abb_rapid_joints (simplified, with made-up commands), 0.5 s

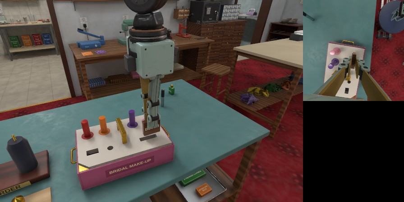R joints -42 48 100 -1 34 -42, 623 530 152, -1 -2 -100, -100 8 1, 13. Torso joints 235. Camera 228 739 478, 76 -41 -50, -47 -88 0
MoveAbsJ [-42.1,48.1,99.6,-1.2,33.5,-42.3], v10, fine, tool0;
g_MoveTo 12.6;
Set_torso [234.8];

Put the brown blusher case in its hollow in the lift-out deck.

MoveAbsJ [-42.2,48.9,99.4,0.2,32.0,-42.2], v30, fine, tool0;
g_MoveTo 7.0;
